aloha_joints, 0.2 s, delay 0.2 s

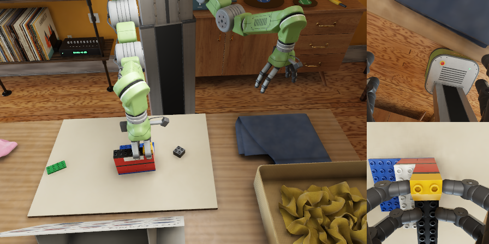R joints 3 30 16 66 123 144 126, 612 -221 108, 1 0 -100, 99 -10 1, 28, tips 19 -23 130, 18 21 130, -18 16 129, -18 -15 129. L joints 21 -28 81 62 114 156 -165, 427 327 143, 0 0 -100, 20 -98 0, 126, tips 18 74 147, 18 -74 147, -18 -74 147, -18 74 147. Torso joints 730. Base. Camera 1218 -214 824, -69 15 -71, 23 97 -2
[0.361, -0.485, 1.416, 1.086, 1.984, 2.715, -2.887, 1.00, 0.018, 0.074, 0.147, 0.018, -0.074, 0.147, -0.018, -0.074, 0.147, -0.018, 0.074, 0.147, 0.045, 0.526, 0.279, 1.148, 2.142, 2.519, 2.201, 0.22, 0.019, -0.023, 0.130, 0.018, 0.021, 0.130, -0.018, 0.016, 0.129, -0.018, -0.015, 0.129, 0.730, 0.000, 0.000, 0.000]

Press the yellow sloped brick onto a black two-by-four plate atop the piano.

[0.362, -0.486, 1.416, 1.087, 1.984, 2.715, -2.887, 1.00, 0.018, 0.074, 0.147, 0.018, -0.074, 0.147, -0.018, -0.074, 0.147, -0.018, 0.074, 0.147, 0.048, 0.523, 0.281, 1.152, 2.147, 2.522, 2.198, 0.29, 0.019, -0.029, 0.130, 0.018, 0.026, 0.131, -0.018, 0.023, 0.130, -0.018, -0.024, 0.129, 0.730, 0.000, 0.000, 0.000]
